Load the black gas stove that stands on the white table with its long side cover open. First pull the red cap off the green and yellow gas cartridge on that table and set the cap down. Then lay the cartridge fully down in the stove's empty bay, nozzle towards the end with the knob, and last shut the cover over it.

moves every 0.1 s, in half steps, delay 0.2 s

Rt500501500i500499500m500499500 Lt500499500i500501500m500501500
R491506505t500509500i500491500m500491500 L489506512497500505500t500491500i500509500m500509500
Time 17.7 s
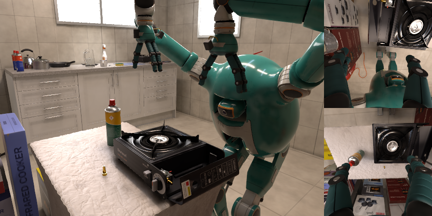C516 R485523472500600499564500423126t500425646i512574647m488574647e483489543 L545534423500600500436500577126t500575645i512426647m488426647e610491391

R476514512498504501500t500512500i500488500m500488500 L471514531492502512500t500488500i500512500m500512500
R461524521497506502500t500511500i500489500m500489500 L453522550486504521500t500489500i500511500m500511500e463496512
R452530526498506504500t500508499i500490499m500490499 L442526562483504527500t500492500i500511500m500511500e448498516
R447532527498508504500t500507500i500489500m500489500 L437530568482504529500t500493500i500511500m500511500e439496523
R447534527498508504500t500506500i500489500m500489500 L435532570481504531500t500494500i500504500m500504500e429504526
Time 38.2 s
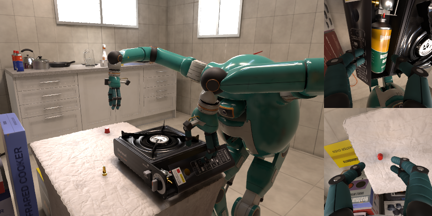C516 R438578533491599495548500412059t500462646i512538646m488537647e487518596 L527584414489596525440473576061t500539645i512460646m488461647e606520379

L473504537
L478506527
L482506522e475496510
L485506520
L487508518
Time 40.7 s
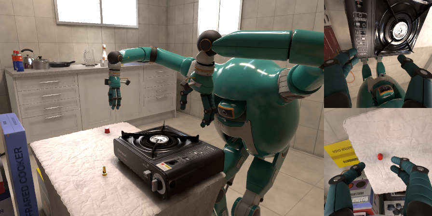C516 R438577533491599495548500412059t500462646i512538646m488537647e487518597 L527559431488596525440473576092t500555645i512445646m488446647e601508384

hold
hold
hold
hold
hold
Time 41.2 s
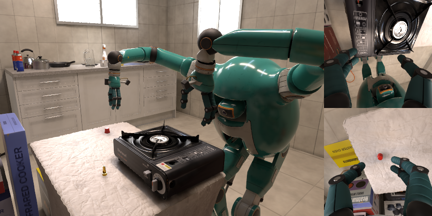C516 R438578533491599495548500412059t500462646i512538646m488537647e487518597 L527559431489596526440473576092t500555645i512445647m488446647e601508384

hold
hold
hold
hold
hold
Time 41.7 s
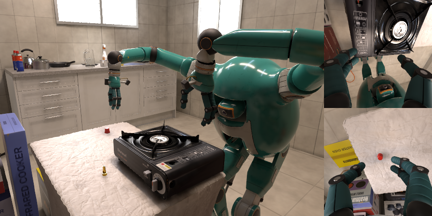C516 R438578533491599495548500412059t500462646i512538646m488537647e487518597 L527559431489596526440473576092t500555645i512445647m488446647e601508384

hold
hold
hold
hold
hold
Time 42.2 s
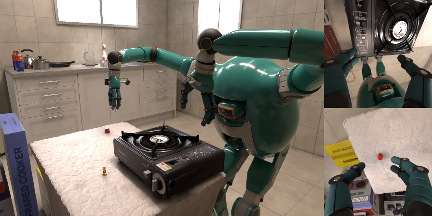C516 R438578533491599495548500412059t500462646i512538646m488537647e487518597 L527559431489596526440473576092t500555645i512445647m488446647e601508384

done
